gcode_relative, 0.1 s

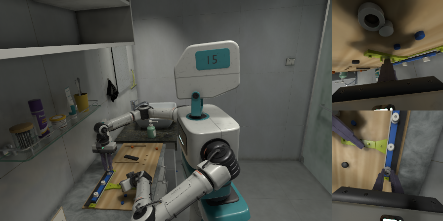R 545 -259 69, 0 0 -100, 97 -26 0, 21. L 457 -149 35, 48 -69 -54, 82 57 0, 0. Base. Camera 296 804 765, -11 -94 -33, -99 13 -7

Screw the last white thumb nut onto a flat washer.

T1 G91 G1 X-0.3 Y0.3 Z-1.1 A0.0 B-0.1 C0.5 S12.9
